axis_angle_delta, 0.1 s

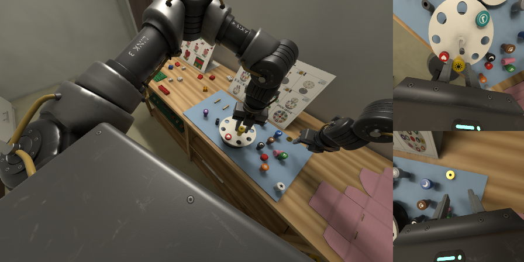R 593 -207 85, 37 5 -93, 13 -99 0, 44. L 478 47 145, 0 1 -100, 28 -96 -1, 29. Camera 110 38 597, 47 30 -83, 54 -84 0

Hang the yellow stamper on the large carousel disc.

right position: 0.0 0.0 0.0; rotation: -0.12 0.37 -0.92 0.1
left position: 1.7 -4.1 -0.5; rotation: -0.35 -0.23 -0.91 1.2; gripper: 2.4
